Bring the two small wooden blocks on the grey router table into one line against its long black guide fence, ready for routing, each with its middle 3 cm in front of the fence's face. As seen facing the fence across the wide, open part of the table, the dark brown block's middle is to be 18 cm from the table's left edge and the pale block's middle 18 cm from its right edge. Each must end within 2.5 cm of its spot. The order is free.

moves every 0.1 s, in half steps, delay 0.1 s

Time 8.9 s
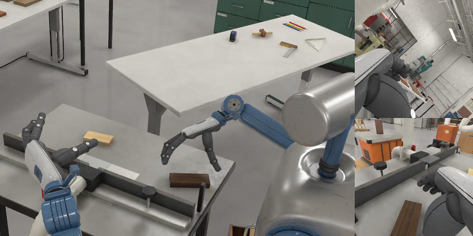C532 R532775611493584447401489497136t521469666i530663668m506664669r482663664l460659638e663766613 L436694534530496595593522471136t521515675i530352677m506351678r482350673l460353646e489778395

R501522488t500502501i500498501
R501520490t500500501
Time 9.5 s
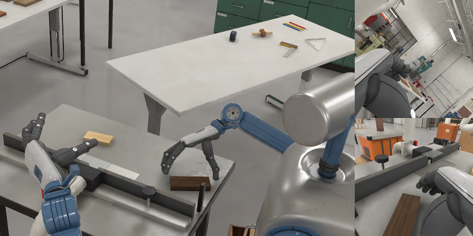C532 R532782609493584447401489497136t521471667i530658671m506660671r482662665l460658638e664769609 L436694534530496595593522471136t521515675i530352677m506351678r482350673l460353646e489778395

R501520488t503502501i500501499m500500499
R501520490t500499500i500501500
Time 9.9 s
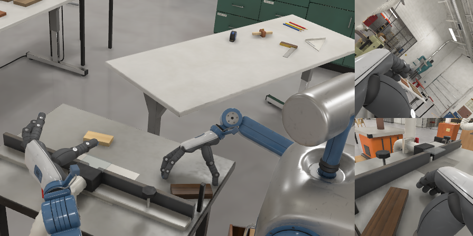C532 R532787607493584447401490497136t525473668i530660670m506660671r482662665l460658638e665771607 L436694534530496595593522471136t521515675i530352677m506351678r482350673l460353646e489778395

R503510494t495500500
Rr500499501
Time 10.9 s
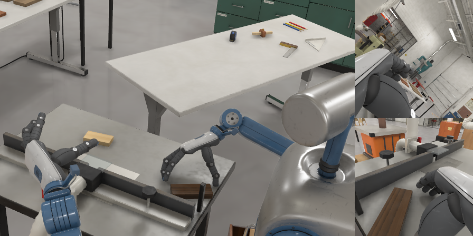C532 R532786604495585447401491496136t518472668i530660670m506661671r482660666l460658638e665771607 L436695534530496595593522471136t521515675i530352677m506351678r482350673l460353646e489778395

R504496456498498502500t503500500r500501500
R505500468498498502500t505500500
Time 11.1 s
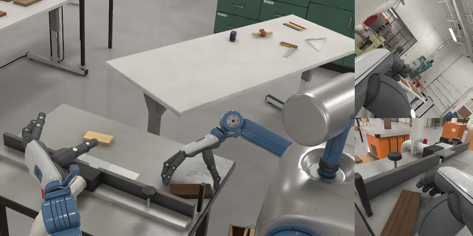C532 R533785597496585447401490493136t516473668i530660670m506661671r482661666l460658638e666771606 L436694534530496595593522471136t521515675i530352677m506351678r482350673l460353646e489778395

R504500476
R502500482
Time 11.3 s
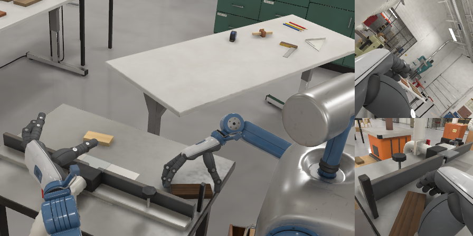C532 R534785593496585447401490492136t519473668i530660670m506661671r482661666l460658638e667772604 L436694533530496595593522471136t521515675i530352677m506351678r482350673l460353646e489778395

R501498488
hold
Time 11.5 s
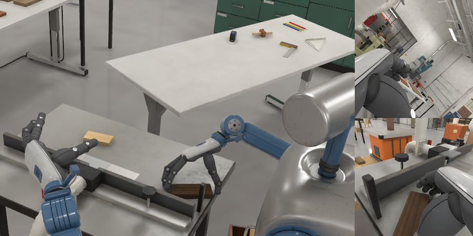C532 R534786592496584447401490492136t521473668i530660670m506661671r482661666l460658638e667772604 L436694534530496595593522471136t521515675i530352677m506351678r482350673l460353646e489778395

R502496496
hold
hold
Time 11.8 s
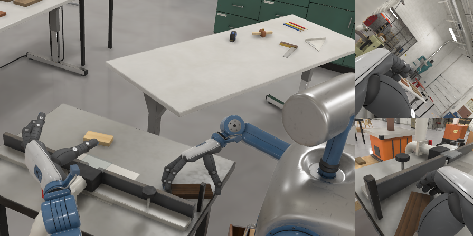C532 R534786591495584446401489492136t521473668i530660670m506661671r482661666l460658638e667772604 L436694534530496595593522471136t521515675i530352677m506351678r482350673l460353646e489778395

Rt500501501i500498501m500498501r500497502l500498501
Rt500504504i500494504m500494504r500494504l500495504
Rt500508505i500491505m500491505r500491505l500492506
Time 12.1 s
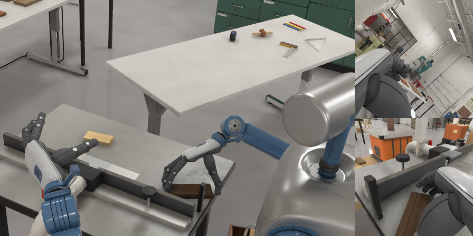C532 R534786591495584446401489492136t521473668i530660670m506661671r482661666l460658638e668772603 L436694534530496595593522471136t521515675i530352677m506351678r482350673l460353646e489778395

Rt500510506i500490506m500490505r500490504l500491506
Rt500511504i500490504m500490503r500490503l500491505
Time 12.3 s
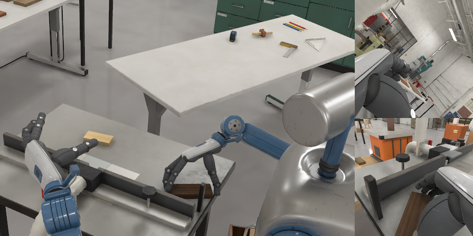C532 R534786591495584446401489492136t521477672i530654674m506655675r482655670l460653642e668772603 L436694534530496595593522471136t521515675i530352677m506351678r482350673l460353646e489778395

Rt500511503i500490503m500497501r500490501l500492504
Rt500502501i500495501m500502500r500503499l500495503
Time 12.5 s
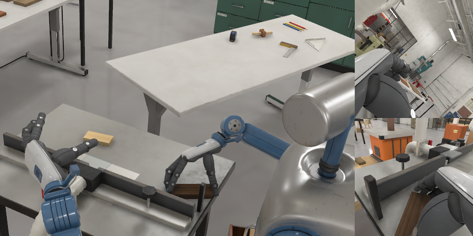C532 R534786591495584446401489492136t521481674i530649676m506651677r482650672l460648645e667772604 L436694534530496595593522471136t521515675i530352677m506351678r482350673l460353646e489778395

Rt499517505i500500501m500498500r500496501l500501500
Rt499527507i500495502m500494501r501494502
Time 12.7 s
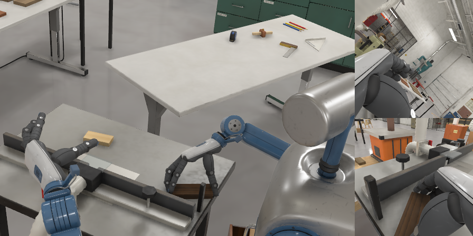C532 R534786591495584446401489492136t522481674i530646677m506650677r482649671l460642648e667772603 L436694534530496595593522471136t521515675i530352677m506351678r482350673l460353646e489778395

Rt500533506i499489503m500491501r501492502
Rt499530506i499488503m500489502r501497501
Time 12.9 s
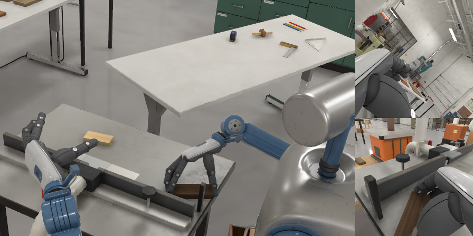C532 R534785591495584446401489492136t522485676i530647677m505652677r482651671l460644648e668772603 L436694534530496595593522471136t521515675i530352677m506351678r482350673l460353646e489778395

R500490498t498528505r501495501
R498478498t497527505i499492502m501486502r501493502
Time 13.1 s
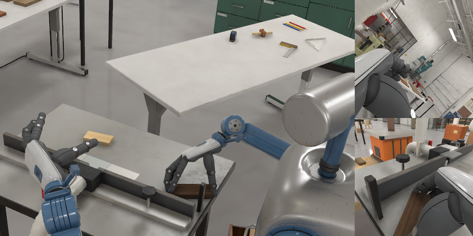C532 R534785591495584446401489492136t523488676i531644678m505653677r481653671l460644647e668772603 L436694534530496595593522471136t521515675i530352677m506351678r482350673l460353646e489778395

R494460495t496525504i499496501m502484502r502491502
R490448495i499498500
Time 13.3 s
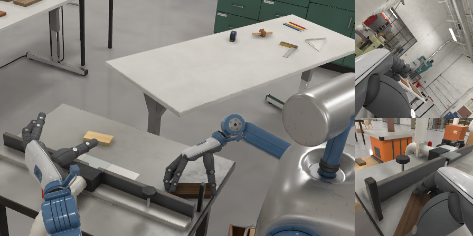C532 R534784591495584446401489492136t523489677i530640679m504655677r481654670l460644647e667772604 L436694534530496595593522471136t521515675i530352677m506351678r482350673l460353646e489778395

R488452495
R488464495
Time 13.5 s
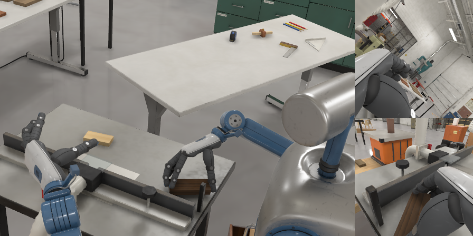C532 R533778591495584446401489492136t522490677i530640679m504655677r481654670l460644647e665770607 L436694534530496595593522471136t521515675i530352677m506351678r482350673l460353646e489778395

R494482495
hold
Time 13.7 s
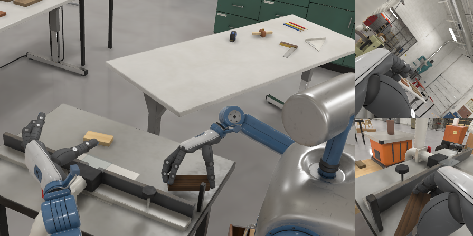C532 R531775590496584447401490492136t522490677i530640679m504655677r481654670l460644647e664769610 L436694534530496595593522471136t521515675i530352677m506351678r482350673l460353646e489778395

hold
hold
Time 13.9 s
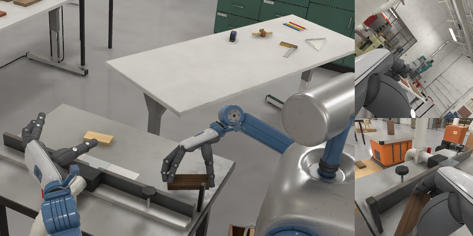C532 R531774590496584447401490492136t522490677i530640679m504655677r481654670l460644647e663769610 L436694534530496595593522471136t521515675i530352677m506351678r482350673l460353646e489778395

R494494495500506500500t496523504m502483502r502490503
R487494493500512500500
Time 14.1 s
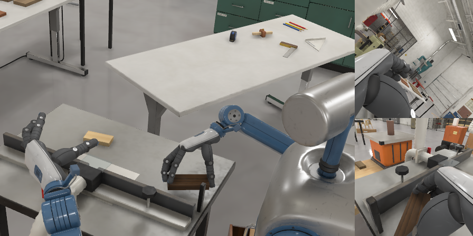C532 R531774590496584446401489492136t522490677i530640679m504655677r481654670l460644647e663769610 L436694534530496595593522471136t521515675i530352677m506351678r482350673l460353646e489778395

R473492489500520500500
R463492488500526500500i498499501m503483502r502489503
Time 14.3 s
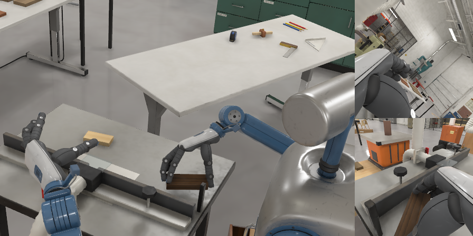C532 R529774590493584446401490496136t521489677i530640679m505655677r481654671l460644647e663769610 L436694534530496595593522471136t521515675i530352677m506351678r482350673l460353646e489778395

R455492492502532502500
R450496493502536502500
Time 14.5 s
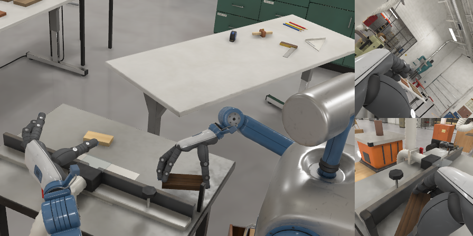C532 R525773589489584447401490505136t521489677i530640679m505655677r481654671l460644647e662770610 L436694534530496595593522471136t521515675i530352677m506351678r482350673l460353646e489778395

R450502495502538502500
R450510495502538502500t497523504i498500499r502488503
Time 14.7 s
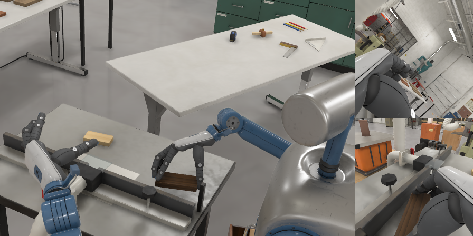C532 R519773589482584449402490518136t521489677i530639680m505655677r481654671l460644647e661771609 L436694534530496595593522471136t521515675i530352677m506351678r482350673l460353646e489778395

R451522491502534502500
R451532485502528502500
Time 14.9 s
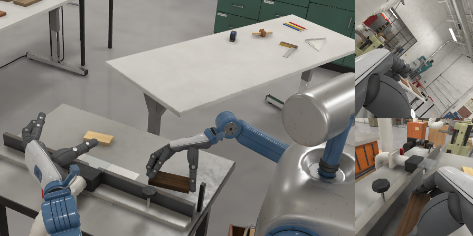C532 R513775589475584452406490532136t521489677i530639680m505654677r482654671l460644647e658774608 L436694534530496595593522471136t521515675i530352677m506351678r482350673l460353646e489778395

R460538480500518502500
R470536475
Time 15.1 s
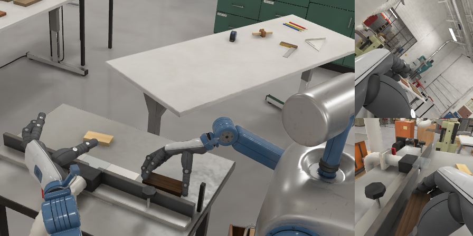C532 R508779588470584455409490541136t521489677i530640679m505654677r482654671l460644647e654779605 L436694534530496595593522471136t521515675i530352677m506351678r482350673l460353646e489778395

R482526476
R490516481t498523504r502487503
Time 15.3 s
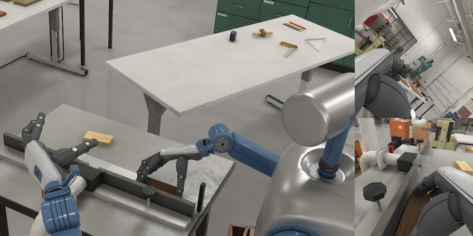C532 R504783585469584456411490544136t521489677i530640679m505654677r482654671l460644647e652782602 L436694534530496595593522471136t521515675i530352677m506351678r482350673l460353646e489778395

R493508485
R497506488
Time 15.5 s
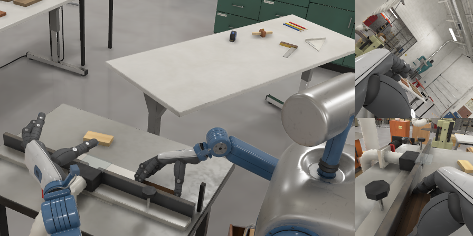C532 R503785584468584456411490544136t521489677i529640679m505654677r481654671l460644647e651784601 L436694534530496595593522471136t521515675i530352677m506351678r482350673l460353646e489778395

R497506488
hold
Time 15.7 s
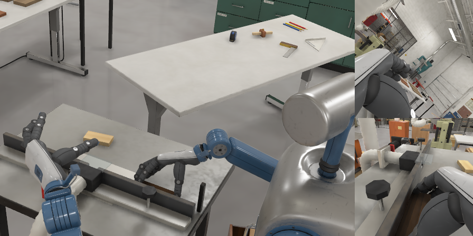C532 R503785583468584456411489545136t520488676i529640679m505654677r481654671l460644647e651784600 L436694534530496595593522471136t521515675i530352677m506351678r482350673l460353646e489778395

L500498496
L500498496
